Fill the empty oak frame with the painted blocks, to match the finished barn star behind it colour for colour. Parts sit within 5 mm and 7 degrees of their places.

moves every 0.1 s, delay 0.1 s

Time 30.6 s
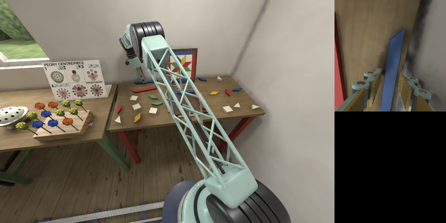C548 R447655494519598511480493598040e484540384

R501506501
hold
R500500500
R500501500500500500460
hold
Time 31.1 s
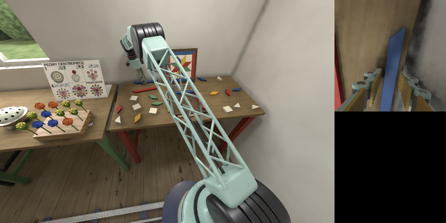C548 R447657494519598511480492598040e484541385

hold
hold
hold
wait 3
R500493500
R500486500
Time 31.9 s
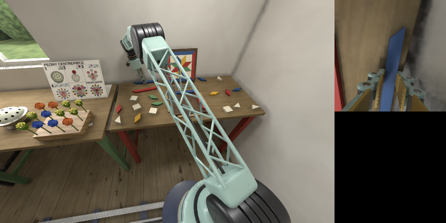C548 R447657494519598511480492598026e484541385

R501478498500499500500
R503475496499497500500
R511476487497490500500
R519483478495483500500
R528491469493475501500
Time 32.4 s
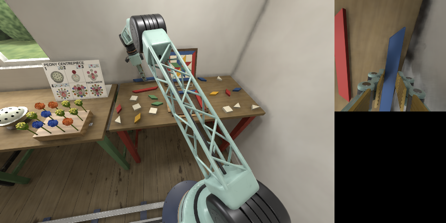C548 R449647492518598511473494596026e487532382

R534496462492469501500
R538499459491467501500
R539498460491467501500
R539499461491467501500
R539499462492468502500
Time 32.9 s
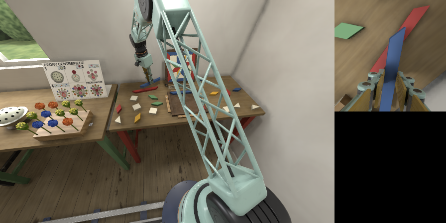C548 R467645472511599510425501566026e501504370

R538499463493468502500
R539500465493468501500
R538500466494469501500
R537500467494470502500
R537499468495470502500
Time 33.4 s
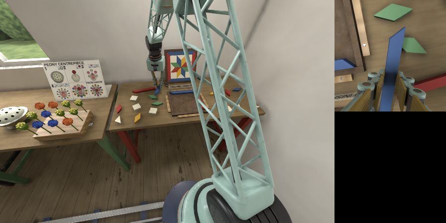C548 R488645452503600506401502511026e517488360

R538500469496470503500
R537500469497470503500
R536500470497471503500
R535499470497471502500
R535499471498471502500
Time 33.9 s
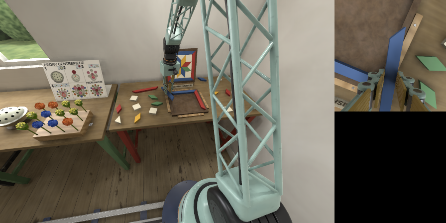C548 R508645435495600501411496455026e531477353

R535500471499472503500
R535500471499473504500
R534500471499473504500
R534500472499472503500
R534501472500473503500
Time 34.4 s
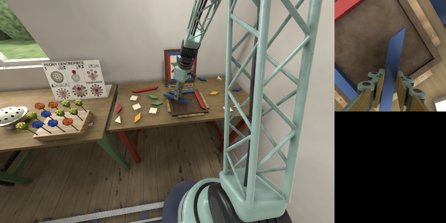C548 R527645419488599498447492416026e545470346

R533503472501473504500
R533503471501473504500
R532506472501474504500
R530509474501475503500
R521508481501482502500
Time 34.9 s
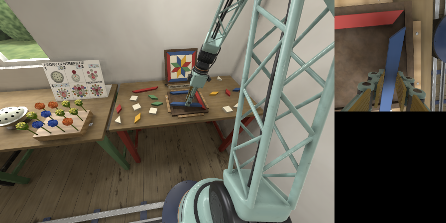C548 R545647404482598494495493400026e558467342

R511506490500491501500
R504504496499496499500
hold
hold
hold
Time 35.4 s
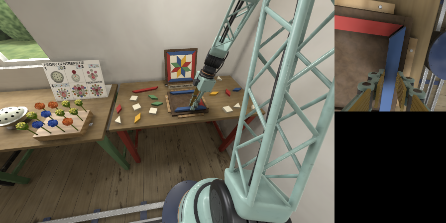C548 R551650398480598491514494401026e563467342

hold
R501500500501500501500
hold
R501498501499500500500
hold
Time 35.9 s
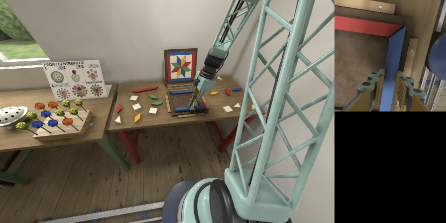C548 R551650398480598492514495401026e563467342

R500501501498500500500
R500505500
R500509500
R500510500
R500509500
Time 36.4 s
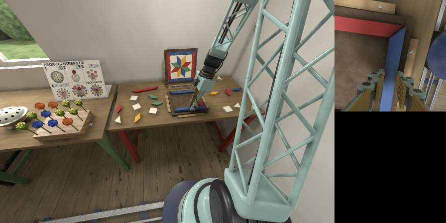C548 R551651399480597490514492401026e563469345

R500507499
R501505499
R501502499
R501500499
hold
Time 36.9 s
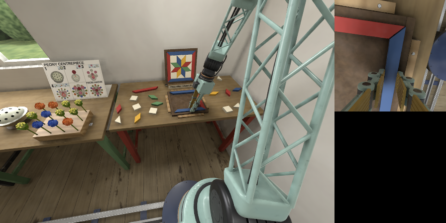C548 R552655398480597490514493401026e563471347

R500500500500500499500
R500500500
hold
hold
hold
R501500500
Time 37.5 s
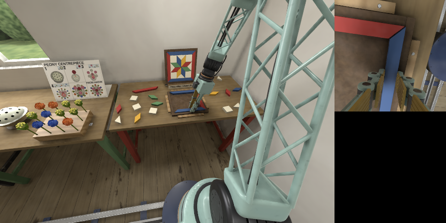C548 R552655398481598490514493401026e563471347

hold
hold
R501500500500500500510
R501500500500500500506
hold
R500500500
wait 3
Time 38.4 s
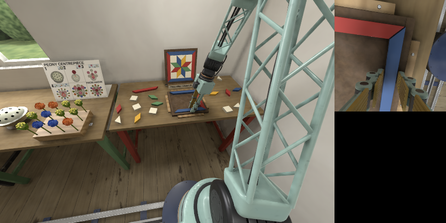C548 R552655398481598490514493401032e563471347

hold
R500494500
R499487500500500500508
R497481501499502500500
R494480504499505499500
R485485510498513498500
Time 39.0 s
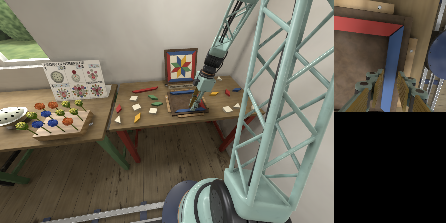C548 R551649399481598490512492401036e563468343

R476493516496521497500
R469499522495526496500
R466500523496528496500
R464500524497530496500
R464500524497531496500
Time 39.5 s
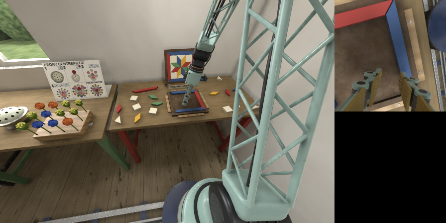C548 R536646408484598491468486406040e553468344

R464500524497531496500
R464501524498531497500
R464500524498531497500
R464499524499531497500
R465501524499530497500
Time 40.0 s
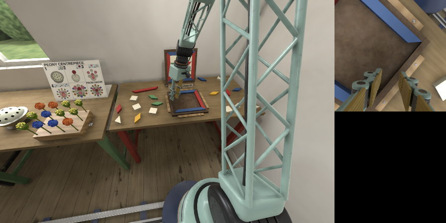C548 R517645422489599492420486441040e540473350

R465501523499530498500
R464500524499531498500
R464500524500531497500
R463500524500531497500
R463501524500532498500
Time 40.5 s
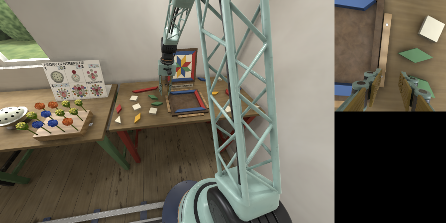C548 R498645434493600495400492495040e528480355

R463501526500533498500
R463500525500532498500
R463500525501532498500
R463501524502532498500
R462501525502532498500
